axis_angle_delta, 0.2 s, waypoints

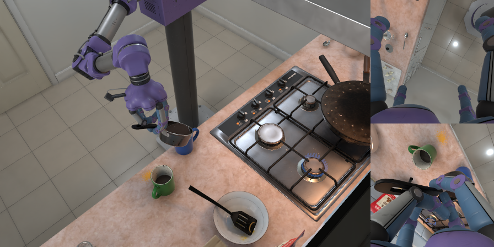R 553 -615 254, 25 -12 -96, -7 99 -14, 0, tips 0 28 130, 10 -5 173, 0 39 187, -11 -5 174. L 344 358 420, 28 -10 -95, -44 -90 -3, 195, tips 0 110 179, 110 0 179, 0 -110 179, -110 0 179. Camera 1105 -929 1061, -48 39 -79, 70 71 -8

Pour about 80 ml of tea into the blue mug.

right position: 0.0 0.2 0.2; rotation: -0.99 0.10 -0.06 0.3; thumb: 0.0 -0.2 0.2; index: -1.1 0.6 -0.7; middle: 0.0 -0.5 -0.1; ring: 0.9 0.6 -0.6
left position: 0.0 0.0 0.0
